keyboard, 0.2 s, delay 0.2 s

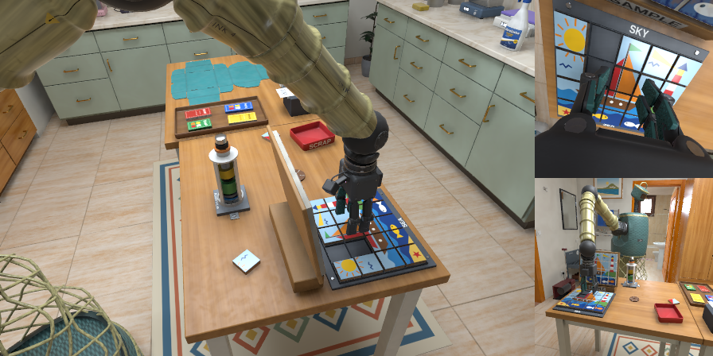R 163 586 561, 0 100 0, -21 0 98, 55. Base. Camera 653, -4 63 77, 100 6 0

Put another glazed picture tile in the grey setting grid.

> a17 r53 s4 q2
